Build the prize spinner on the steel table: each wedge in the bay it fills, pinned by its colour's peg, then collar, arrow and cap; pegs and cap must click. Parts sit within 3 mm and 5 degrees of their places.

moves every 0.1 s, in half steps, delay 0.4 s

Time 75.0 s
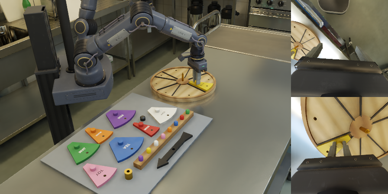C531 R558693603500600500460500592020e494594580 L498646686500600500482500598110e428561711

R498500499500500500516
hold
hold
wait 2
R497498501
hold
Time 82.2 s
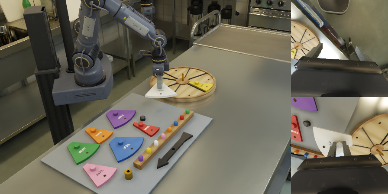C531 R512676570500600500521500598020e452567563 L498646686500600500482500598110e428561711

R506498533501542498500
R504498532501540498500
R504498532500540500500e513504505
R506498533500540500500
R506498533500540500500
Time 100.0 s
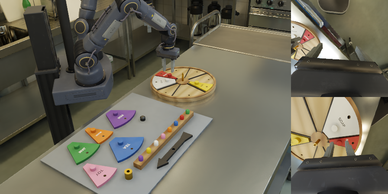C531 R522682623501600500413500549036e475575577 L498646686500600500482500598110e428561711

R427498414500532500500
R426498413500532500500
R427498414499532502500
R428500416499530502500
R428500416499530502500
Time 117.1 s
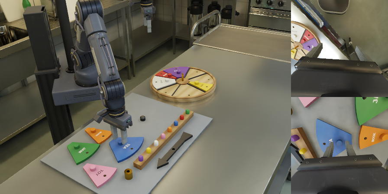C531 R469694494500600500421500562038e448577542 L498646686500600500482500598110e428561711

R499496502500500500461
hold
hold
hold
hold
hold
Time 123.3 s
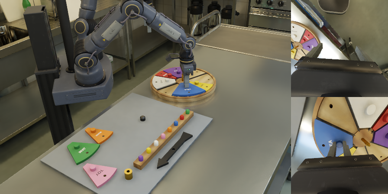C531 R544692594500600500492500600020e486583580 L498646686500600500482500598110e428561711

R497500501501500498516
hold
hold
hold
R498498499
hold
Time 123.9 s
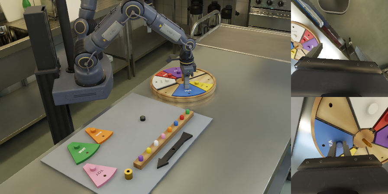C531 R544693594500600500492500600024e486584580 L498646686500600500482500598110e428561711

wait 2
R497478501
R496458498
R483440489
R464438477500498500500
R438448457499494502500
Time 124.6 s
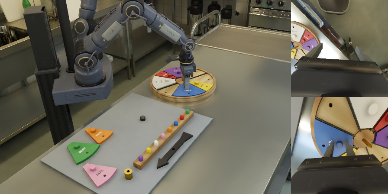C531 R544692594500600500492500600036e485583580 L498646686500600500482500598110e428561711

R418468442499490502500
R409484432500488500500
R408494434500488500500
R406498433500488500500
R405498432499488502500
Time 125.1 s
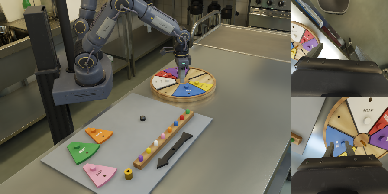C531 R533679586500600500488500599036e472573573 L498646686500600500482500598110e428561711

R405498431499488502500
R406498433500488500500
R406500433500488500500
R406498433500488500500
R406498433499488502500
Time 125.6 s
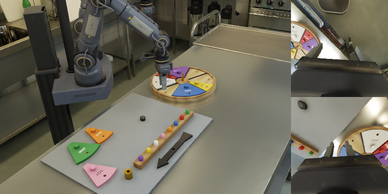C531 R510679568500600500478500598036e453566565 L498646686500600500482500598110e428561711

R408498434499488502500
R406500433499488502500
R406498433500488500500
R406498433500488500500
R406498433497488501500
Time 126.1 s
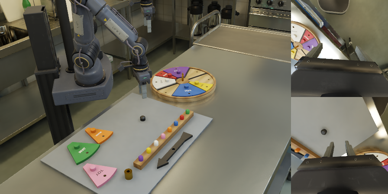C531 R487679551500600500467500595036e435562563 L498646686500600500482500598110e428561711

R406500433497488501500
R406500433499488502500
R409502432500492500500
R410506435500494500500
R419514440497494501500
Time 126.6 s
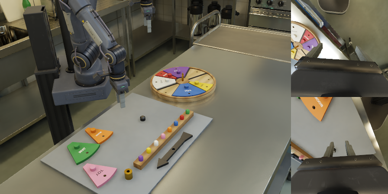C531 R463679534500600500458500591036e424560567 L498646686500600500482500598110e428561711

R433522453499494502500
R450530464
R466534477
R483528489
R493518497
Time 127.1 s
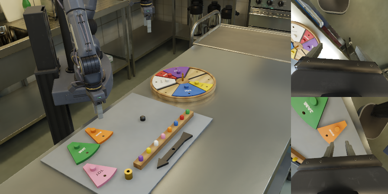C531 R442681518500600500452500588036e429561565 L498646686500600500482500598110e428561711

R497508501
hold
hold
hold
hold
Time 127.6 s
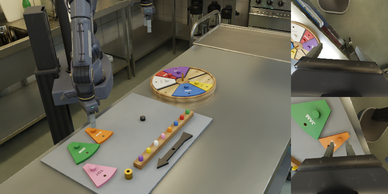C531 R438688515500600500452500588036e438564559 L498646686500600500482500598110e428561711

hold
R499500502
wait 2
R499498502
hold
R497500501
R497512501
R497522501
R497526501
R498524499
R497524501
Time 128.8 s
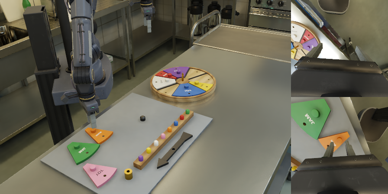C531 R438688515500600500452500588036e439565558 L498646686500600500482500598110e428561711

R497522501
hold
R497504501
hold
R497500501498500499464
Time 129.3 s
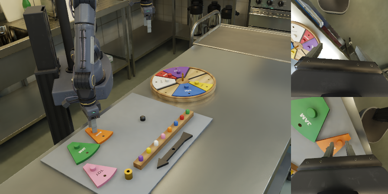C531 R438695515500600500452500588036e444569553 L498646686500600500482500598110e428561711

R499498502
R499498502500500500500
hold
R497498501
hold
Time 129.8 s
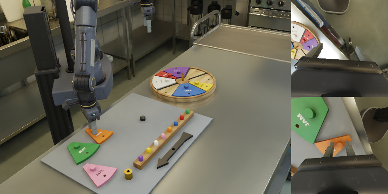C531 R438696515500600500452500588036e444569553 L498646686500600500482500598110e428561711

hold
hold
hold
hold
R500478500
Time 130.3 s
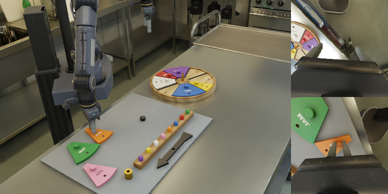C531 R438696515500600500452500588020e444569553 L498646686500600500482500598110e428561711

R501454503
R506430507
R511418515500506500500
R529426529500518500500
R546448547500530500500
R560470559500538500500
R565482563501540498500
